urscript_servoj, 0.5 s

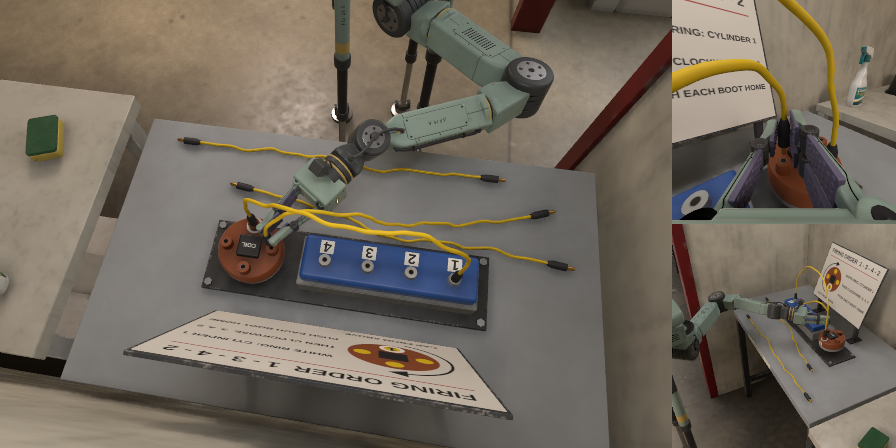R joints -42 96 80 114 148 28 -68, 812 -305 157, 66 -75 -8, -75 -67 2, 15. Torso joints 529. Base. Camera 1116 -191 922, -38 0 -93, 6 100 -2
servoj([-0.7255, 1.6698, 1.3985, 1.9952, 2.5836, 0.4824, -1.1846])
rq_move(224)
set_torso([0.529])
set_base([0.000, 0.000, 0.0000])

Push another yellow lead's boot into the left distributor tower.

servoj([-0.7178, 1.6064, 1.3945, 2.0018, 2.6081, 0.4988, -1.1351])
rq_move(255)
set_torso([0.532])
set_base([0.000, 0.000, 0.0001])
